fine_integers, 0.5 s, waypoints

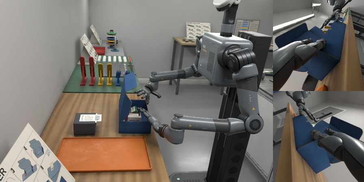R 475 -189 41, 65 41 -64, 13 77 63, 48, tips 71 87 86, 34 146 92, 6 156 97, -22 148 93. L 483 138 41, 66 -40 -64, -14 77 -63, 46, tips 71 -87 86, 34 -145 95, 6 -156 98, -22 -147 93. Base. Camera 665 1212 693, -12 -92 -37, -99 10 5
47489,-18922,4132,4674,23436,7669,4764,7109,8703,8611,3376,14614,9235,560,15621,9694,-2227,14757,9277,48321,13798,4098,-4714,23403,-7664,4640,7102,-8726,8638,3355,-14454,9461,560,-15579,9763,-2225,-14749,9297,0,0,0

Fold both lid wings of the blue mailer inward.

45334,-20442,4671,4738,26116,6719,4742,7095,8747,8613,3373,14619,9211,560,15617,9700,-2196,14773,9336,47731,21591,6382,-5416,25661,-7607,4641,7009,-8698,8609,3341,-14552,9232,560,-15631,9709,-2227,-14745,9303,0,0,2
